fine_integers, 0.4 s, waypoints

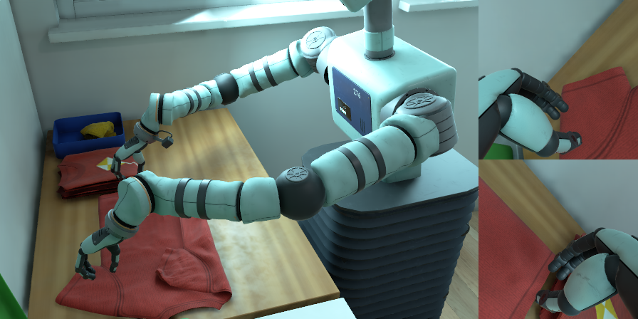R 655 -151 842, 0 0 -100, 100 -1 0, 24, tips 13 21 104, 18 58 105, 3 58 105. L 744 168 842, 0 0 -100, -100 1 0, 27, tips 13 -19 105, 18 -58 106, 4 -59 105. Base. Camera 676 906 1536, -24 -81 -53, -96 29 0
65523,-15121,84173,22272,22145,46,2402,1273,2120,10429,1780,5761,10503,325,5804,10500,74385,16775,84206,22153,-22275,33,2655,1263,-1949,10453,1777,-5841,10574,352,-5885,10502,0,0,0

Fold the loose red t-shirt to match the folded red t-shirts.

65785,-15117,83912,22294,22170,3,2417,1280,2151,10422,1781,5804,10464,322,5792,10499,74560,16723,83884,22150,-22263,24,2671,1321,-1947,10437,1774,-5860,10577,357,-5916,10545,-90,-4,0
